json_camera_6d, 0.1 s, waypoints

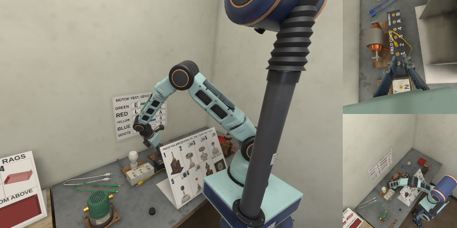R -60 236 952, 34 68 65, 72 26 -65, 19. Base. Camera 671, 2 -94 -34
{"arm": {"position": [-0.060, 0.236, 0.952], "rotation": [0.609, -0.688, 0.396, 0.716, 0.261, -0.647], "gripper": 0.019}, "base": [0.000, 0.000, 0.000]}

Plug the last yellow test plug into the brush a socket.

{"arm": {"position": [-0.065, 0.244, 0.944], "rotation": [0.671, -0.568, 0.476, 0.696, 0.263, -0.668], "gripper": 0.019}, "base": [0.000, 0.001, 0.000]}
